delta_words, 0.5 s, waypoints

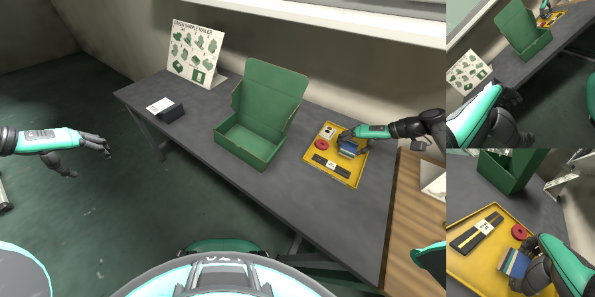R 527 497 372, 0 100 -1, -80 1 60, 52, tips 15 14 124, 21 80 125, 4 81 125, -12 81 122, -28 78 109. L -364 350 210, 0 100 -1, -71 -1 -71, 66, tips 15 -6 124, 21 -88 125, 4 -88 125, -13 -89 121, -27 -91 109. Base. Head 0 47. Camera 1305, 0 80 60, 100 0 0

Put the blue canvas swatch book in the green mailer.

R left 29 up 50 near 14 cw 9 tipleft 1 close 16t500521497i500489499m500495499r501497500l500500500 L right 0 open 1t500500500i500500500m500500500r500500500 B500500500 E500500
